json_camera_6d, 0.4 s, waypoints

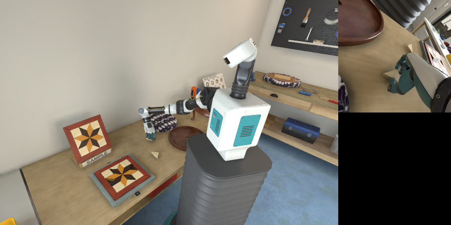R -139 207 1417, -7 87 48, 46 46 -76, 18, tips 17 23 107, 17 69 108, 7 43 72, -10 40 64, -21 39 58. Base. Camera 884, 7 -87 -48
{"arm": {"position": [-0.139, 0.207, 1.417], "rotation": [0.885, -0.170, 0.434, 0.461, 0.456, -0.761], "gripper": 0.018, "thumb": [0.017, 0.023, 0.107], "index": [0.017, 0.069, 0.108], "middle": [0.007, 0.043, 0.072], "ring": [-0.010, 0.040, 0.064], "little": [-0.021, 0.039, 0.058]}, "base": [0.000, 0.000, 0.000]}

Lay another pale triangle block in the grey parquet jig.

{"arm": {"position": [-0.139, 0.179, 1.390], "rotation": [0.904, -0.150, 0.401, 0.423, 0.462, -0.780], "gripper": 0.003, "thumb": [0.017, 0.029, 0.105], "index": [0.018, 0.061, 0.105], "middle": [0.007, 0.043, 0.067], "ring": [-0.010, 0.040, 0.061], "little": [-0.021, 0.040, 0.054]}, "base": [0.000, 0.000, 0.000]}
